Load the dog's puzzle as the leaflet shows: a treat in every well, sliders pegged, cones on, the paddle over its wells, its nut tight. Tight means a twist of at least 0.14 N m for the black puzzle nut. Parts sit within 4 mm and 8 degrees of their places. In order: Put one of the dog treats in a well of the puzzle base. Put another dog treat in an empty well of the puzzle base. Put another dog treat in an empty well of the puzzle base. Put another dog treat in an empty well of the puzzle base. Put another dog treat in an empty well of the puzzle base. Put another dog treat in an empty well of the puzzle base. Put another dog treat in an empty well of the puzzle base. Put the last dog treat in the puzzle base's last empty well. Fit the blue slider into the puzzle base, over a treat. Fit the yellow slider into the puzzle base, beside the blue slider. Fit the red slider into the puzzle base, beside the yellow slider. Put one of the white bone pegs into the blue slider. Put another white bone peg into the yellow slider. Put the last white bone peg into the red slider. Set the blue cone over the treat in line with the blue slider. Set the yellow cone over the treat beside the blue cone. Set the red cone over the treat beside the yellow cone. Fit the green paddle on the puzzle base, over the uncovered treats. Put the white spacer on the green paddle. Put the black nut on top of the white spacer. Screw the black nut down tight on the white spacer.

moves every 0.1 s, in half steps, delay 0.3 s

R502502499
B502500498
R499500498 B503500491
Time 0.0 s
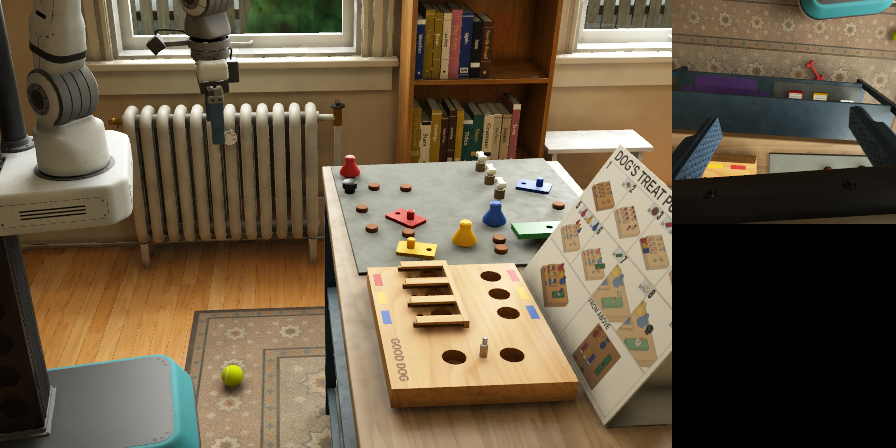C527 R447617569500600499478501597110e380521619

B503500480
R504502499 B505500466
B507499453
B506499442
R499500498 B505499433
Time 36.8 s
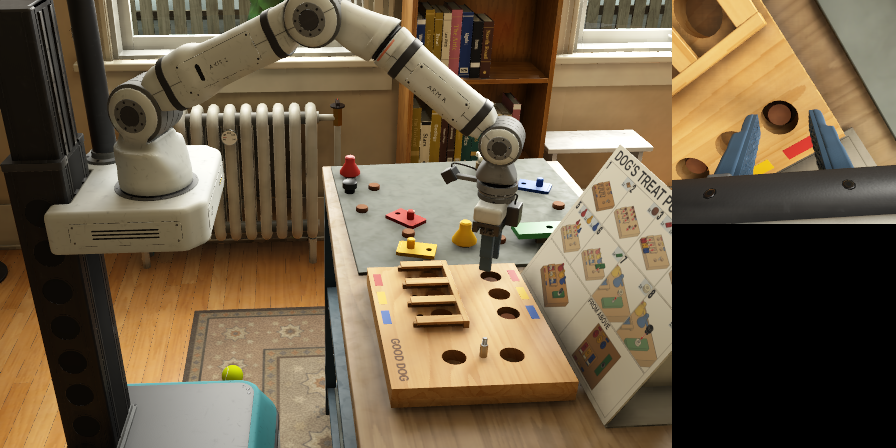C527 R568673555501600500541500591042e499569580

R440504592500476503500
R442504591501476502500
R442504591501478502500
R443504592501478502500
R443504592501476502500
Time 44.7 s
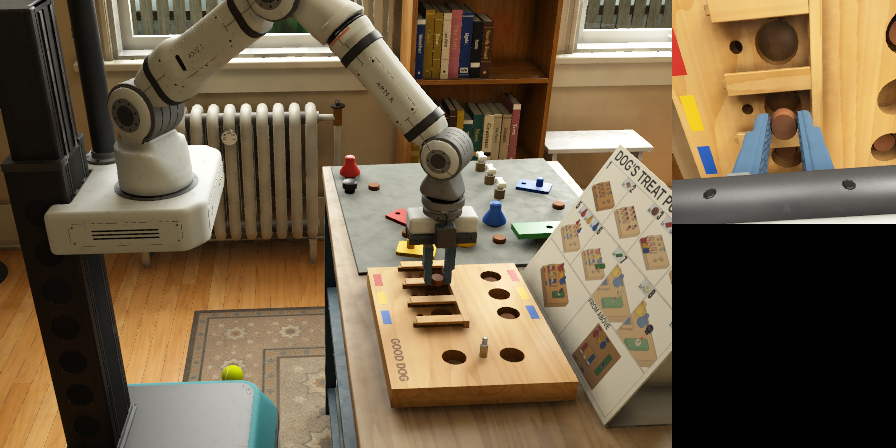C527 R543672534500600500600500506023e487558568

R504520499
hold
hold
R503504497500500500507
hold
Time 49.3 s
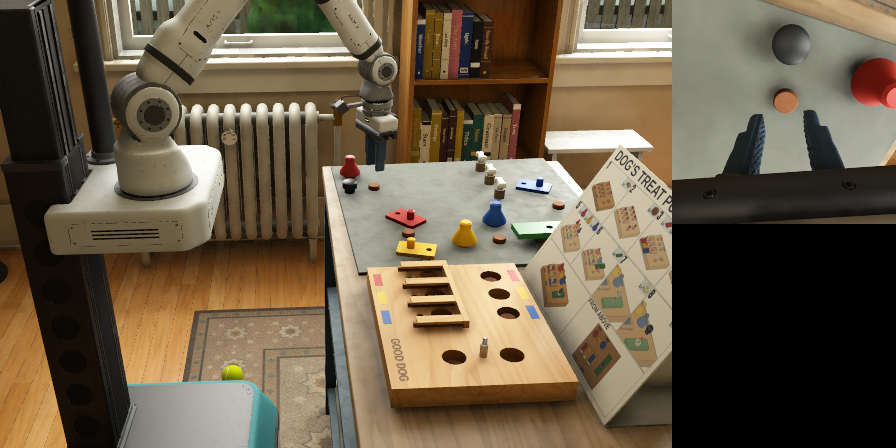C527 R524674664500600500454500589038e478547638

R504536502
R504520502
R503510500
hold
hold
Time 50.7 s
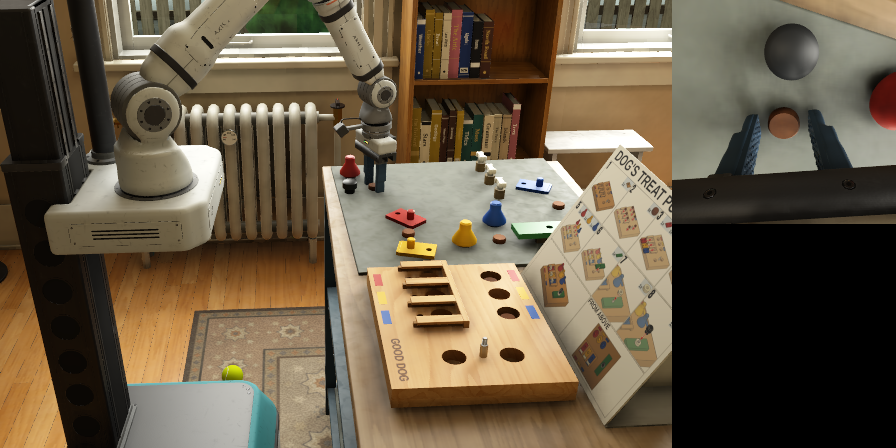C527 R524686665500600500454500589041e484554642

hold
hold
hold
hold
hold
hold
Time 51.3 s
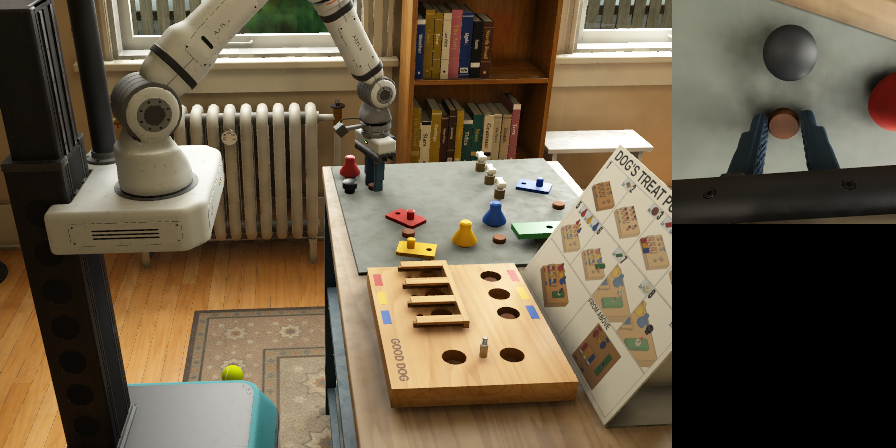C527 R523686665500600500454500589026e484554642

hold
R505482496498502501500
R507460487498508501500
R512456454500522500500
R517468422500538500500
R523478402500548500500
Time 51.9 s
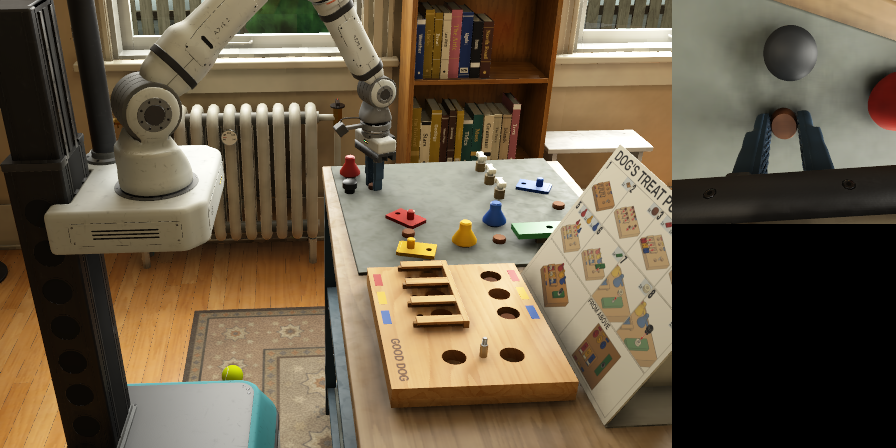C527 R523686665500600500454500589023e483553641

R522486397500552500500
R521490396498552501500
R523492394498552501500
R523492394497552500500
R523492394497552500500
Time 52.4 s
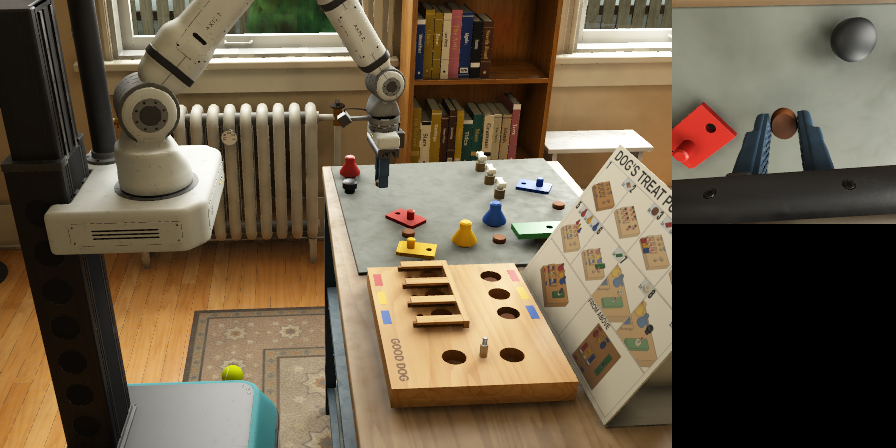C527 R526676647500600500483500598023e481546628

R523490394500552500500
R523490394500552500500
R523490394498552501500
R524492396497552500500
R523492394497554500500
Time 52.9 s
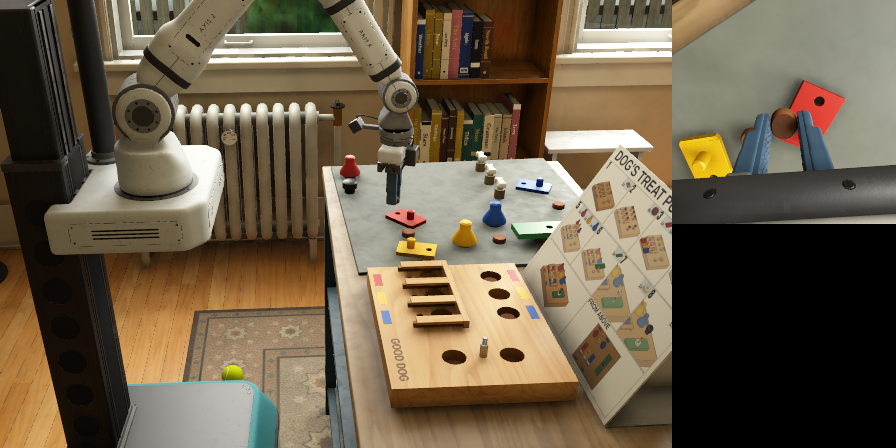C527 R531673619500600500531500595023e483544612

R521492393500552500500
R523490394500552500500
R524492393498552501500
R524492393498552501500
R523492394500552500500
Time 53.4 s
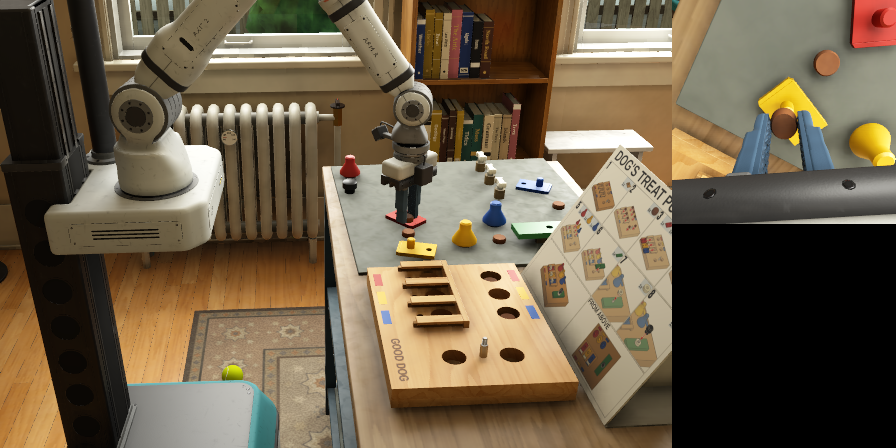C527 R536670588500600500575500566023e483544597

R521498396499552498500
R521508401497548500500
R518522429498534501500
R513532462500518500500
R506524485
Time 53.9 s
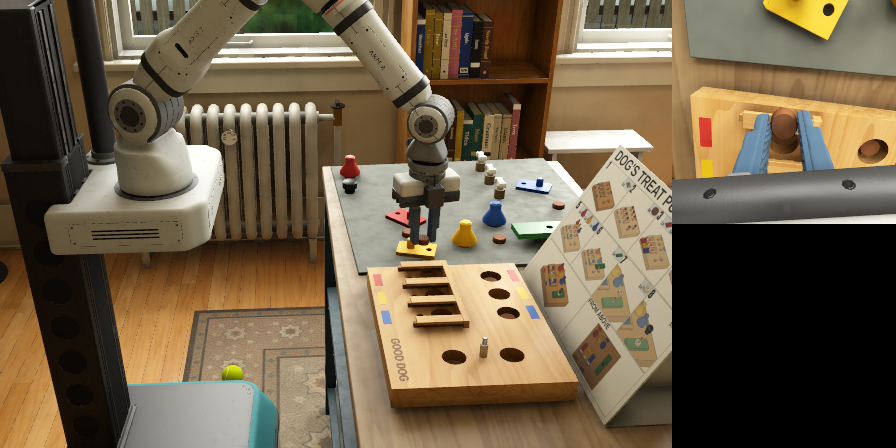C527 R540667559500600500597500523023e484549582

hold
hold
hold
hold
R504504499
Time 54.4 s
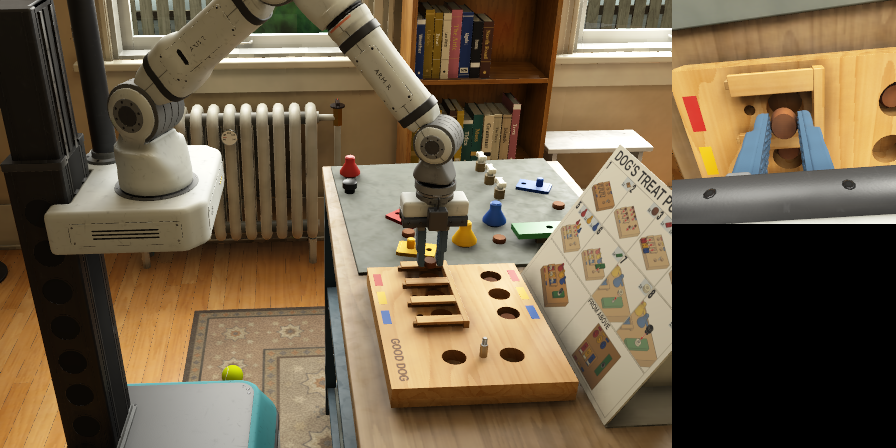C527 R542672549500600500600500507023e486554576

R506504498
hold
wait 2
R504518499
R504534499500502500500
R504540499
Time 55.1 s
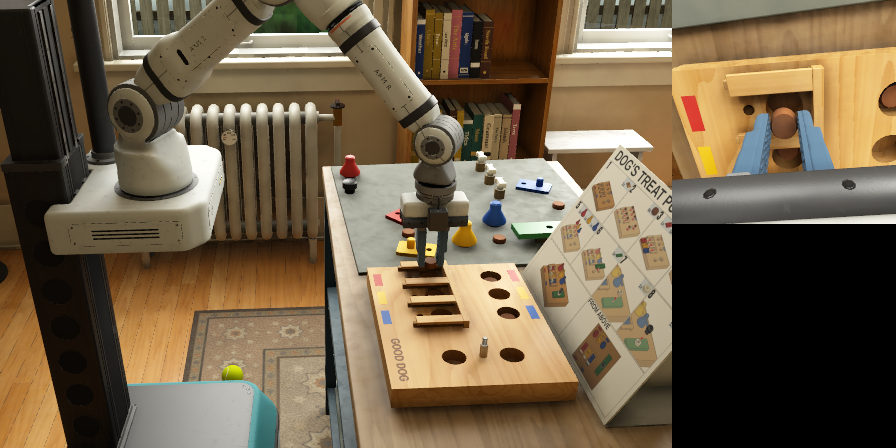C527 R542672549500600500600500507023e487554576

R503532497
R503520497
hold
hold
hold
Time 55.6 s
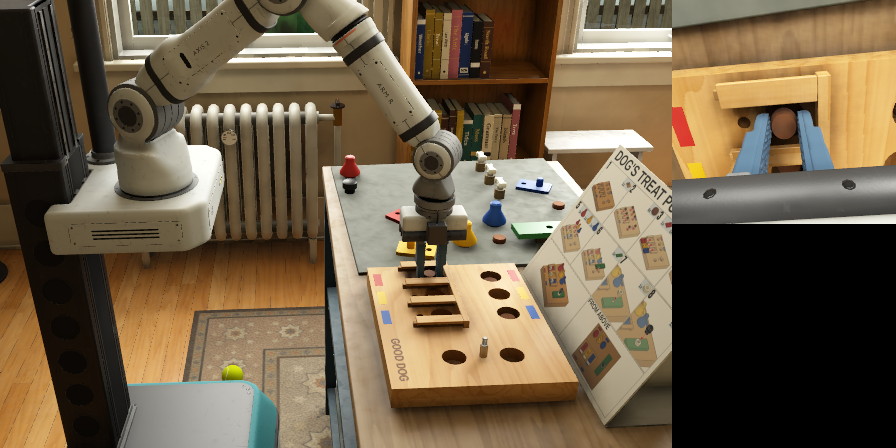C527 R542679549500600500600500506023e489557575

hold
R504504499500500500507
hold
hold
hold
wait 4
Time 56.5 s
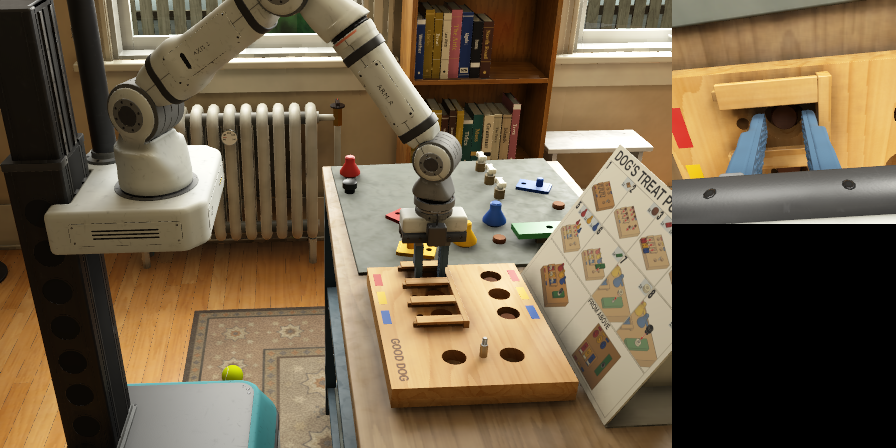C527 R542679549501600500600499506030e489558575

R504482499
R504462505501498502500
R501454533500492500500
R499462562500486500500
R498480587500480500500
R497500598501476502500
R496510601501476502500
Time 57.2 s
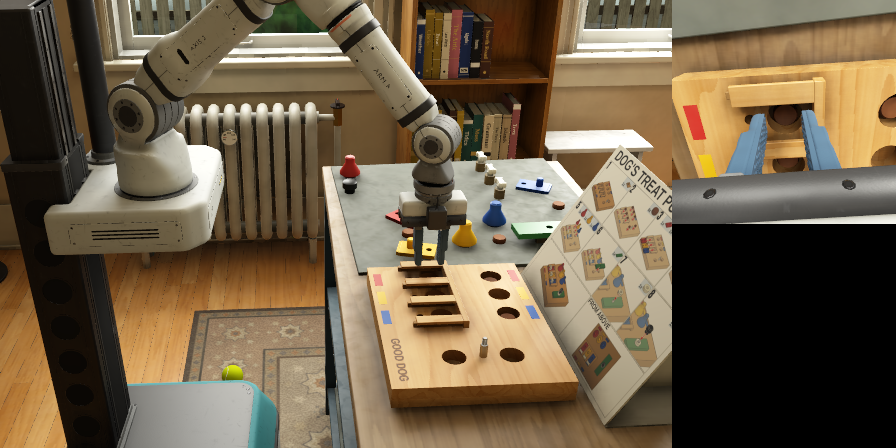C527 R542673552501600500600499508030e487553578

R496510601500476500500
R495508602500476500500
R495508602500476500500
R496510601501478502500
R497510595501478502500
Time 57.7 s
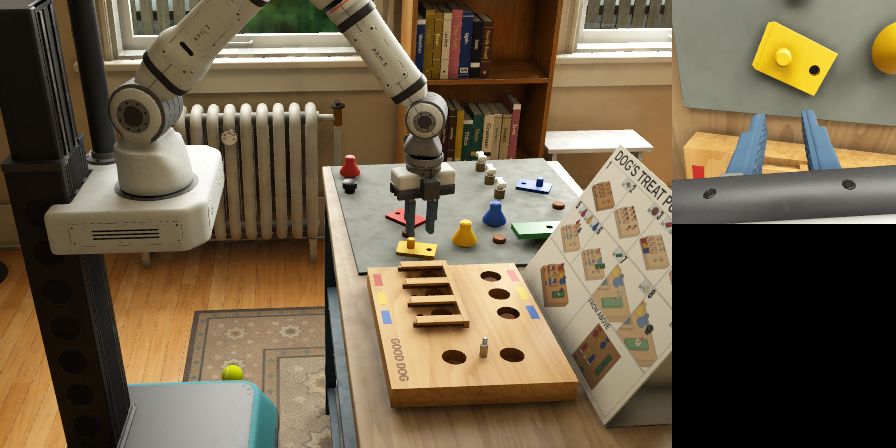C527 R540671577500600500596500529030e485548591

R498508574501482502500
R499506550500488500500
R502504524
hold
hold
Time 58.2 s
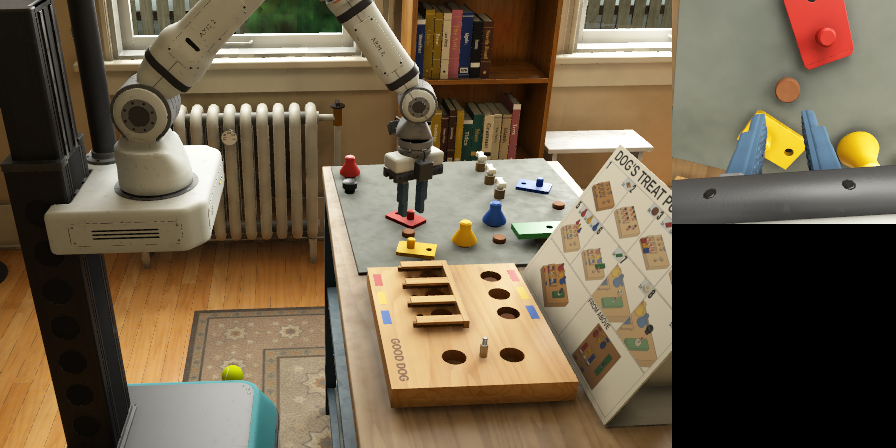C527 R538673603500600499588500548030e486546605

hold
R506518501501500502511
R506536501
R504552499500500500500
R504556499
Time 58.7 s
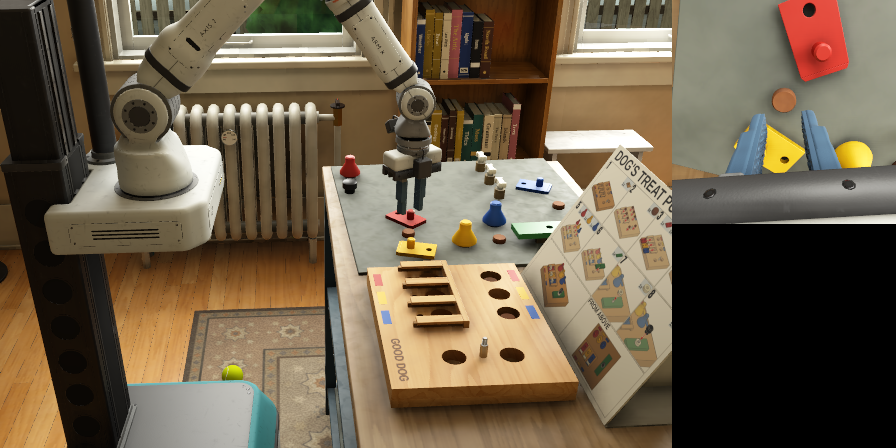C527 R538673605500600499587500549030e486546606

R503550500
R506538501
R506520501
hold
hold
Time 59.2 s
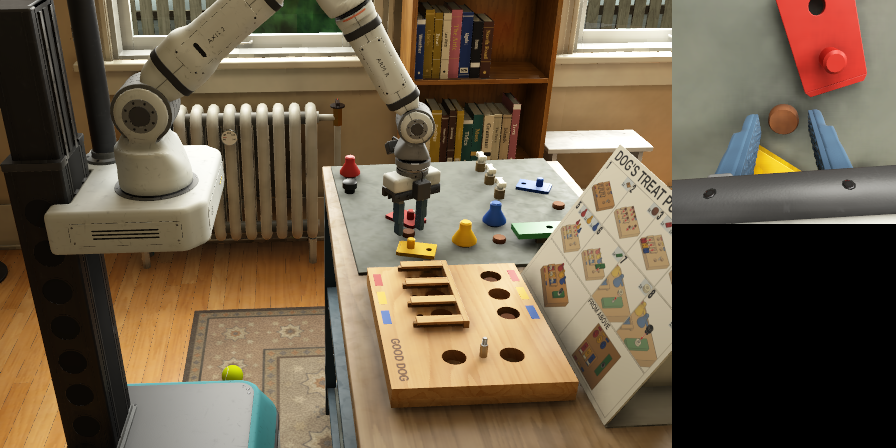C527 R538685605500600500587500549041e492553606

hold
hold
R503504500500500500481
hold
hold
R504502499
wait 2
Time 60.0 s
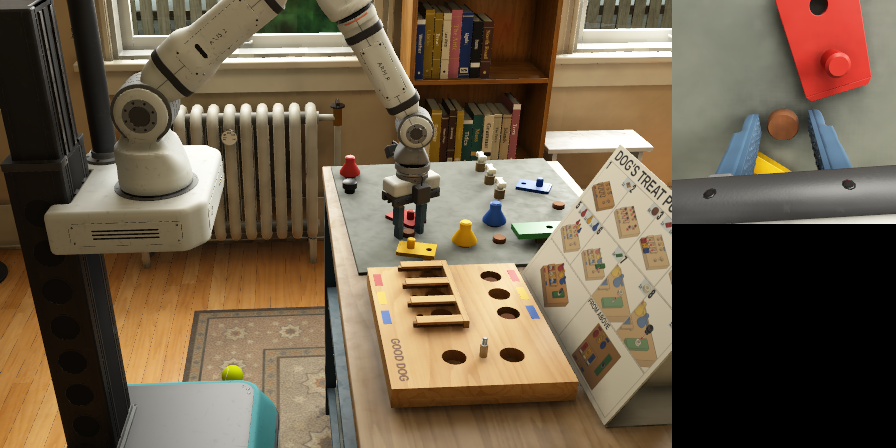C527 R538687605500600500587500549036e493554606

hold
hold
R505482496
R506460488
R506450459500496500500
R509452428501494502500
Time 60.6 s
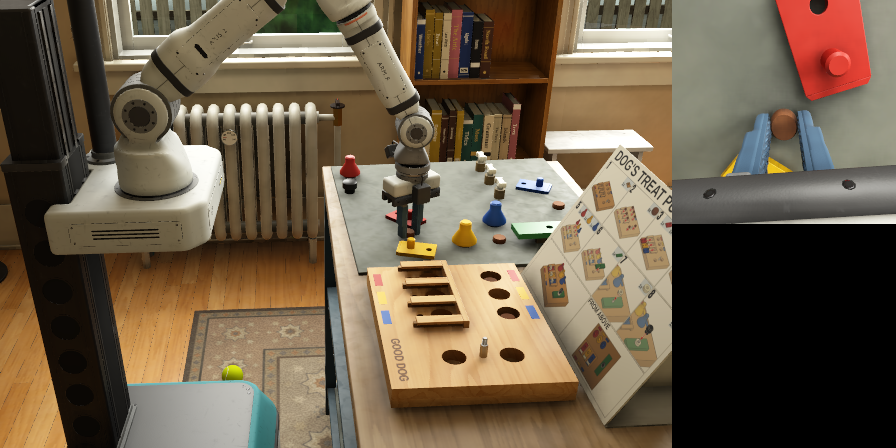C527 R538686605500600500587500549023e493554606

R511460409501492502500
R512468400500492500500
R511474399500492500500
R512474397500490500500
R512476397500490500500
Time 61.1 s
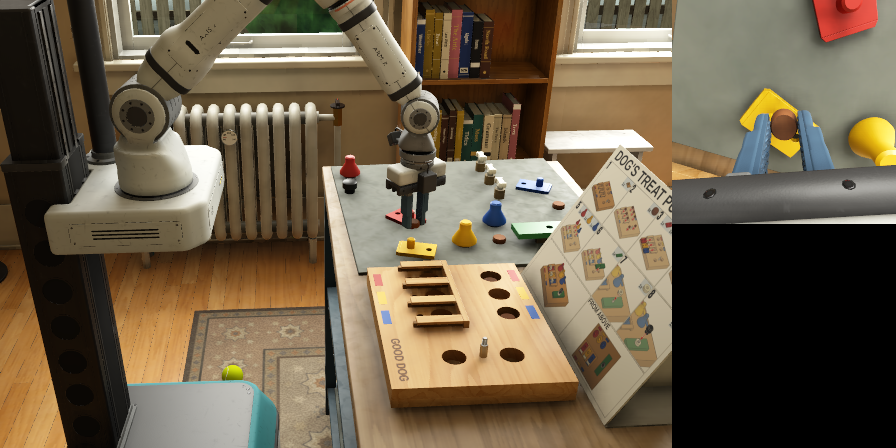C527 R539674592500600500585500552023e487548599

R513482395498492501500
R511488393498492501500
R511494393500492500500
R511498393500492500500
R513502392500490500500
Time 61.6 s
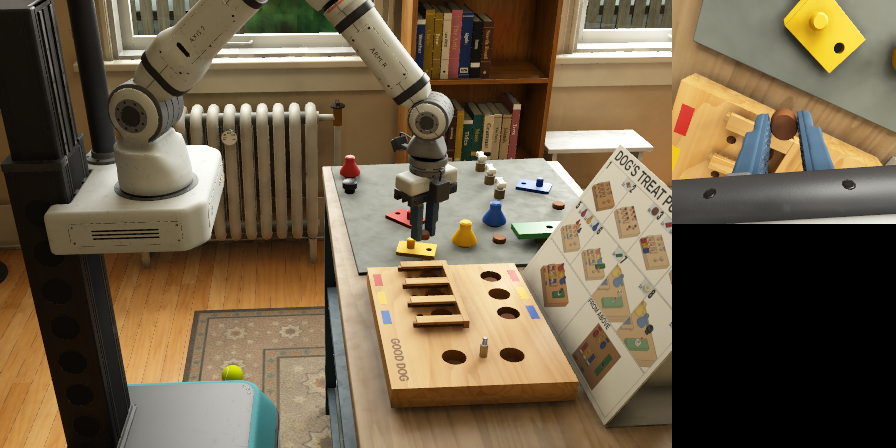C527 R541668567500600501581499559023e484548585

R513506392497490500500
R511510393497492500500
R511514393500492500500
R513518392500492500500
R513522392500492500500
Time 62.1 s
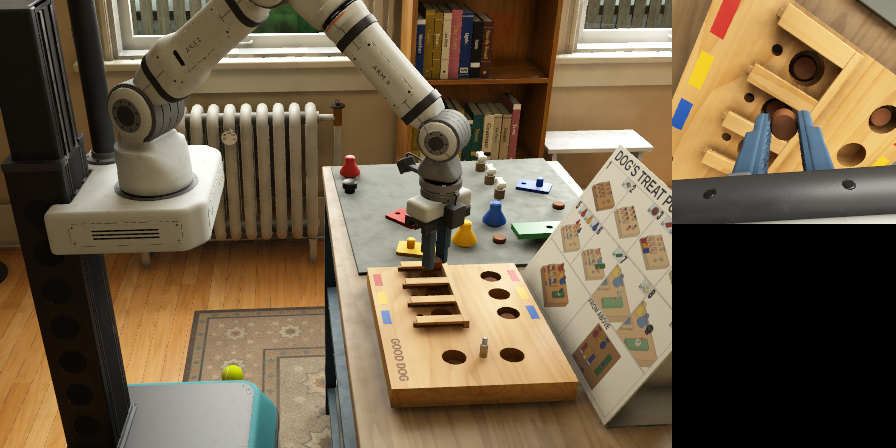C527 R542666539500600501576500565023e485554571

R513524395500490500500
R513526395499490498500
R512526400499492498500
R510520420498494501500
R509514444498496501500
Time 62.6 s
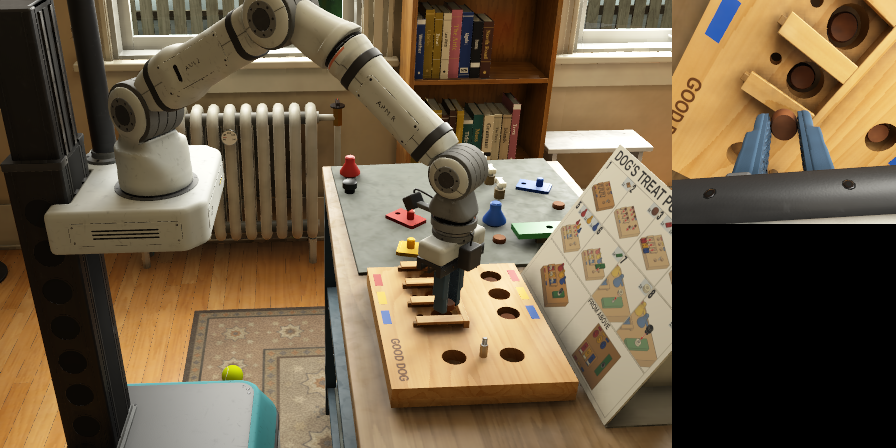C527 R544670508500600501570500572023e486568555

R509508470
hold
hold
hold
R506504498
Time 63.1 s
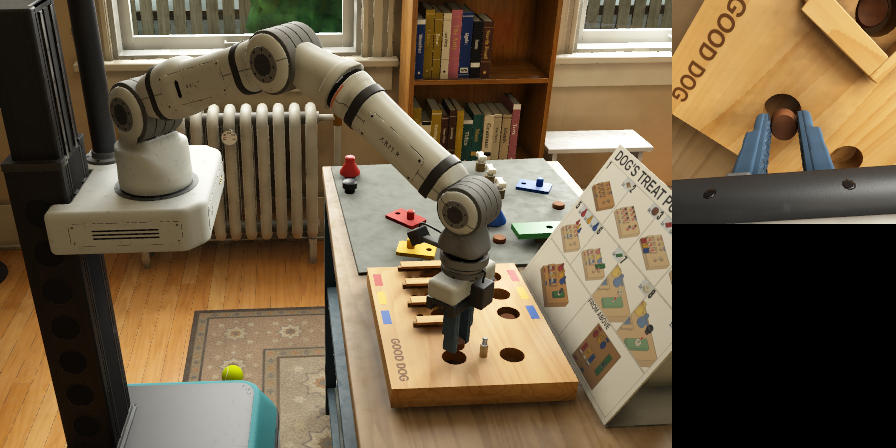C527 R545674491500600500566500575023e487582546

R506506498
R503514497
R503524497
R503528497
R505524496
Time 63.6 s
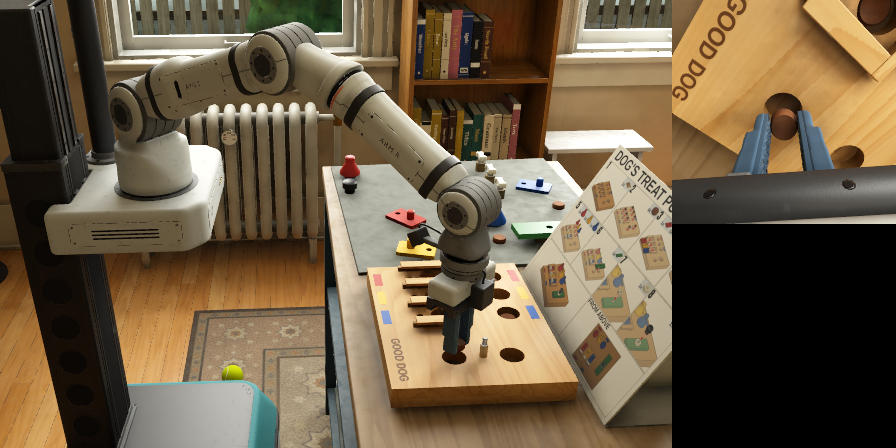C527 R545674491500600500566500575023e487582546

R505516496
hold
hold
R506504498500500500508
hold
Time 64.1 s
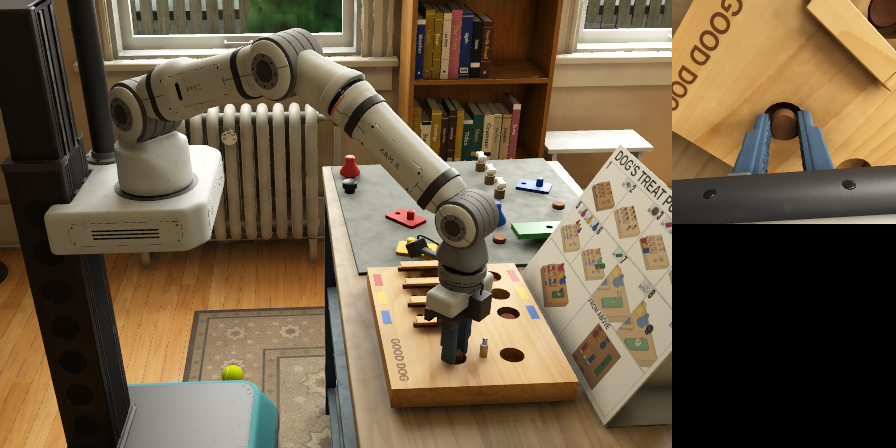C527 R545679491500600500566500575023e488584545

hold
hold
hold
hold
R507480502500498500511
R511460514500496500500
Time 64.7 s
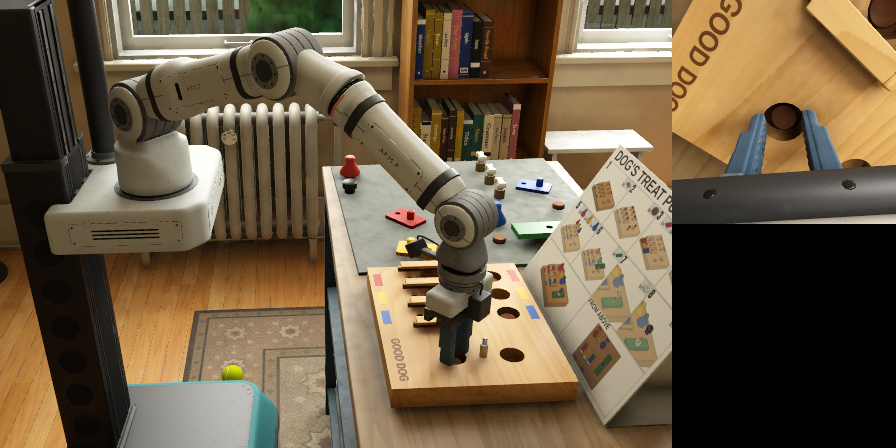C527 R545679491500600499566500575031e488583545

R523460548500490500500
R534478580501486502500
R542492600501482502500
R543500604500480500500
R541504605500480500500
